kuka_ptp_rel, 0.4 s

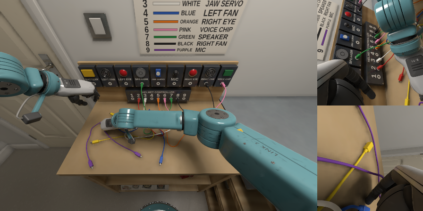R joints 78 -10 -93 72 38 -41 -11, 504 223 14, 59 6 -81, -11 99 0, 11, tips 15 28 124, 15 66 126, 6 43 74. L joints 137 73 -121 130 75 -49 1, 490 267 196, 34 24 -91, -58 81 0, 11, tips 15 -28 124, 15 -65 126, 7 -43 74. Torso joints 238. Base. Head 0 46. Camera 177 0 493, 70 0 -72, 0 -100 0

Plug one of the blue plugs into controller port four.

R: PTP_REL {A1 0.86, A2 2.09, A3 1.89, A4 -6.87, A5 36.95, A6 6.92, A7 -47.65}
R: GRIP(11.0)
R: SET_index({index_x -0.4, index_y -0.9, index_z -0.4})
L: PTP_REL {A1 -0.20, A2 -0.04, A3 -0.11, A4 -0.08, A5 -0.18, A6 0.18, A7 0.03}
L: GRIP(10.9)
SET_torso({t1 1.0})
